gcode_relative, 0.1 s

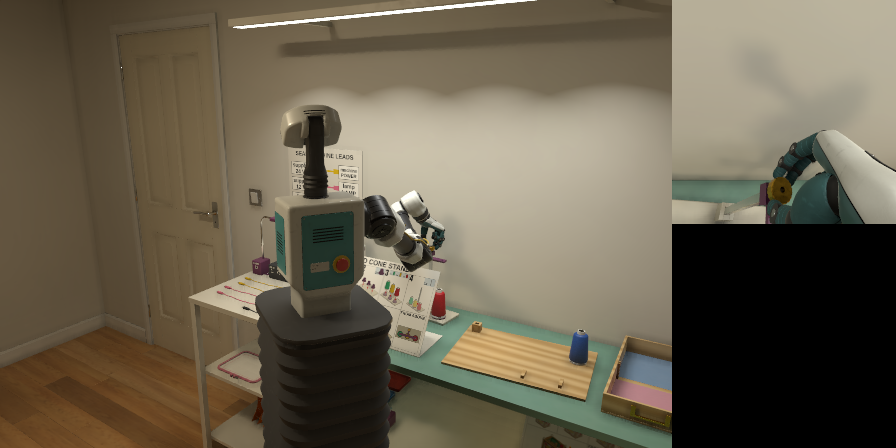R 458 -640 271, 1 1 -100, 7 -100 -1, 21, tips 15 29 124, 23 64 125, 6 65 124, -10 41 57, -22 41 51. Base. Camera -1302 430 912, 90 -34 -26, -36 -93 -2

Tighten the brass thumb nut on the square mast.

G91 G1 X0.0 Y0.0 Z0.0 A0.1 B0.4 C-8.4 S6.1
